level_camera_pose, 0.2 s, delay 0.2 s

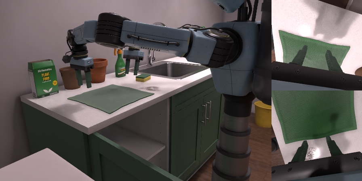R -34 267 1207, -16 97 -18, -75 0 66, 54. L -241 260 967, 3 100 5, -76 -1 65, 54. Camera 1277, -1 30 96, 100 3 0
R491567552484597482425500566054 L440565492503600505424499565054

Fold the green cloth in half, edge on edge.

R491572552 L440571493503600504424499565054
